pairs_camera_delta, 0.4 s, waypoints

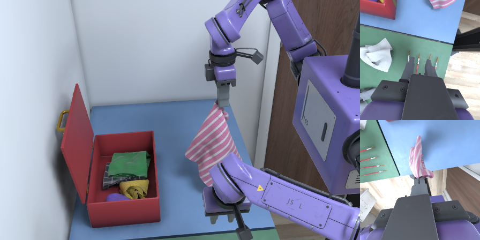R 118 -50 1066, 7 81 58, -10 -58 81, 2. L 97 223 906, -2 55 83, 99 -8 7, 30. Base. Camera 890, -2 -82 -57

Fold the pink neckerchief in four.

R: position x=+1 y=+15 z=+13 rotation rx=-0.2 ry=+0.0 rz=+0.0 grip=+1 | L: position x=+0 y=+0 z=+0 | base forward=+0 left=+0 turn_left=+0.0
